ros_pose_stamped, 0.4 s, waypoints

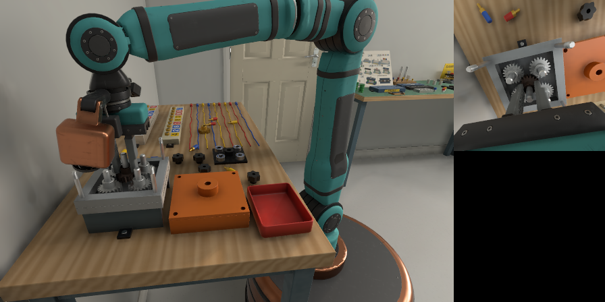R 539 341 104, 0 0 -100, -96 -26 0, 21. Camera 273 731 349, 14 -88 -45, -99 -15 -1
pose: {position: {x: 0.5393, y: 0.3405, z: 0.1042}, orientation: {x: 0.795, y: -0.607, z: -0.001, w: 0.000}}
gripper: {position: 0.0212}

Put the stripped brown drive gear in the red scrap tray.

pose: {position: {x: 0.5357, y: 0.3404, z: 0.1741}, orientation: {x: 0.795, y: -0.607, z: 0.000, w: -0.001}}
gripper: {position: 0.0000}
